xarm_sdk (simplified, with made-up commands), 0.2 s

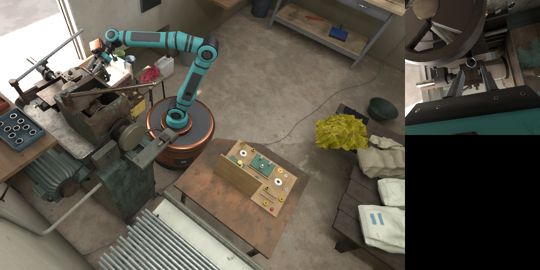R 449 -346 1060, 87 -1 -50, 1 100 0, 38. Base. Camera 1039 720 2077, -52 -25 -82, -58 80 13
arm.set_servo_cartesian([449.3, -346.0, 1060.2, -179.9, 59.9, 179.5])
arm.set_gripper_position(293)
base.move(0.0, 0.0, 0.0)

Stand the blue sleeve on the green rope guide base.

arm.set_servo_cartesian([462.4, -345.7, 1049.1, -179.9, 59.9, 179.5])
